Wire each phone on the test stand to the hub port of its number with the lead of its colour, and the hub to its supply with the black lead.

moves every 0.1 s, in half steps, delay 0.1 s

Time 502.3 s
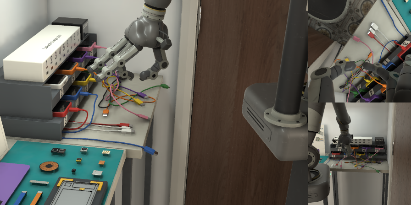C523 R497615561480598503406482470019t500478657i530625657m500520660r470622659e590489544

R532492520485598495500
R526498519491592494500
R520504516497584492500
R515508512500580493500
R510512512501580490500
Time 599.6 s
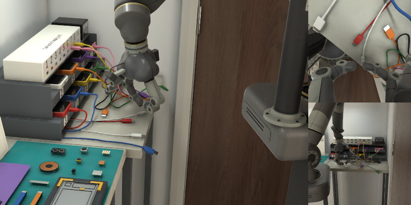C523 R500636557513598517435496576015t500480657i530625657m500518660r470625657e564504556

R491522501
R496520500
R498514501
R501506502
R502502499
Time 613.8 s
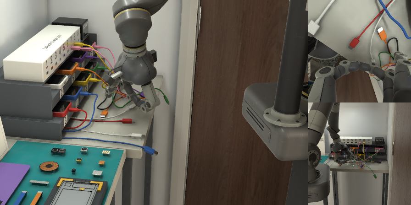C523 R498634556508596528435484574000t500487657i530604673m500509658r470603674e564501550

Rt500506497i500505496m500491495r500510493
Rt500497501i500509494m500504502r500510493
Rt500501502i500517487m500500503r500514488
Rm500501503r500512490
Rt500502501
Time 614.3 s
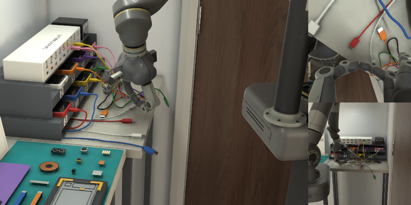C523 R498634556508596528435483574000t500487657i530619662m500510660r470619662e564501550

Rt500501499i500503497m500497498r500503498
Rt500507495i500497502m500488492r500497503
Rt500512492i500493506m500480486r500492506
Rt500511493i500492506m500483488r500490508
Rt500506496i500492506m500490493
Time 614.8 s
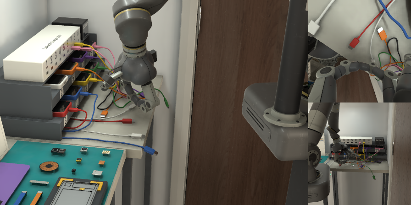C523 R498634556508596528435483574000t500489656i530620661m500506658r470619662e564501550

Rt500501498i500492506m500496497r500492506
Rt500497501i500492505m500502501r500492505
Ri500492505m500502501r500492505
R501498497500502500500t500498501i500494504m500502501
R505492490500512500500t500496500i500502499m500504500r500503498
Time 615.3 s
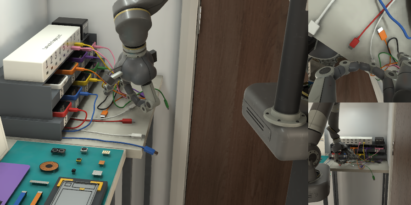C523 R498634556508596528435484574000t500487657i530608669m500509659r470607670e564501550

R509484480500524500500t500493501i500512492m500508501r500513491
R511480472496532498500t500492501i500516489m500510501r500516489
R509482469490536495500i500514489r500514489
R504488472481538493500t500497500m500504500
R501494476475538490500i500503497m500501500
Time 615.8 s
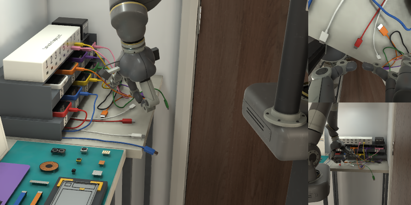C523 R501630549517596520457489589016t500479658i530622660m500519660r470622660e564501550

R499496479473534491500i500504496r500504496
R500498481474532493500t500501500m500499500
R499498484477526493500
R500498486481520496500i500503497r500503497
R500500493490512499500m500499500
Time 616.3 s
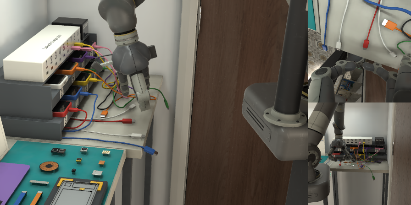C523 R501629543526596492485512598016t500479657i530622660m500518660r470622660e563505558

R502500499
hold
Ri500503497r500503497
R500504500
R500516500
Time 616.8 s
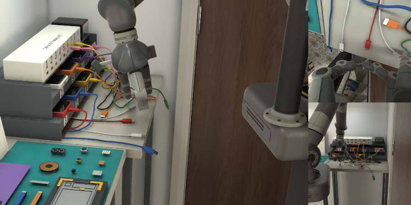C523 R501629542526596489488515598015t500480657i530620661m500518660r470620661e563505558

R500528500i500503497r500503497
R500528500
R502520499i500503497r500503497
Ri500503497r500503497
R502502499i500506494r500506494
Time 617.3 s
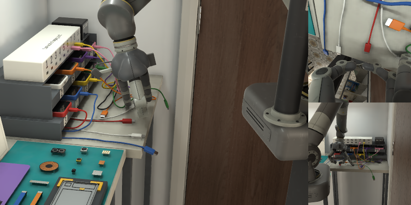C523 R501635542526596489488515598015t500480657i530618662m500518660r470618663e560508560

R508500495i500507493
R516500488i500508493
R521500484i500508493
R523500481i500504496
R523500476i500502498
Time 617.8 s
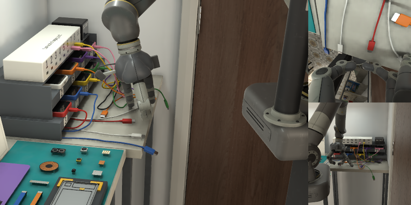C523 R505635540526596489488515598015t500480657i530625657m500518660r470619662e563505558

R522500475
R520500476
R517500478e506496499
R512500481
R507496489i500499501
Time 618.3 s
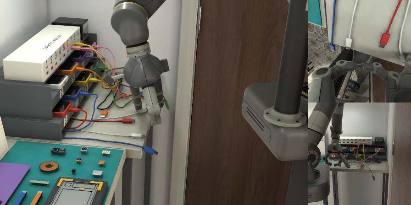C523 R510635533526596489488515598015t500480657i530625656m500518660r470619662e565503556

R502478499500498500500
R499466513503494501500
R495476536507482503500
R493494556512472504500
R491502569515466505500
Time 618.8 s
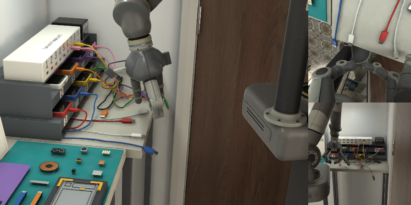C523 R510630538525597495478511597015t500480657i530625657m500518660r470619662e568501554

R493504568514464508500
R495504560513470509500
R496502550511474507500
R497502540510480505500
R499502529508486505500
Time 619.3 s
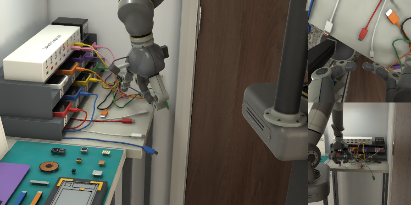C523 R507631554518598512451498587015t500480657i530625657m500518660r470619662e570499553

R500502514
R500500504
hold
hold
R499500498
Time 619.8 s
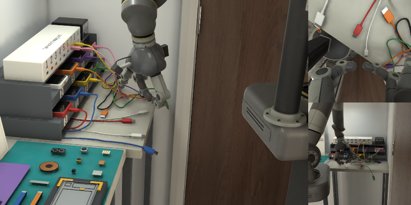C523 R507632557515598515448495585015t500480657i530624657m500518660r470619662e571499553

R490506499501496502500
R479510501501492502500
R473514503499490503500
R471518502499492503500
R475520506499494503500
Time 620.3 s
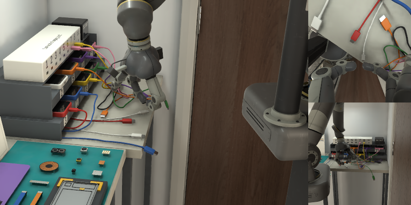C523 R502635558513598516442494582015t500480657i530624657m500518660r470619662e567502555

R479520508
R488520507
R495522503
R498518501
R500512500
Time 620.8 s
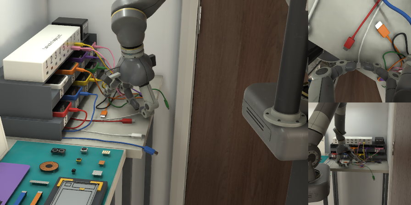C523 R498640559512598516441494581015t500480657i530626656m500518660r470619662e562505557

hold
hold
hold
R501502502i500498502
hold
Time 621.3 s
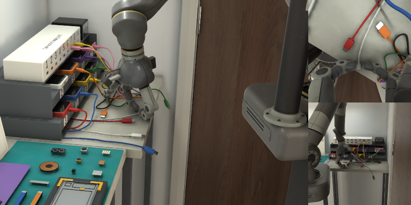C523 R498641559511598516441493581015t500480657i530626656m500518660r470619662e562505557

Ri500497502
hold
Ri500497502
Ri500497502
hold
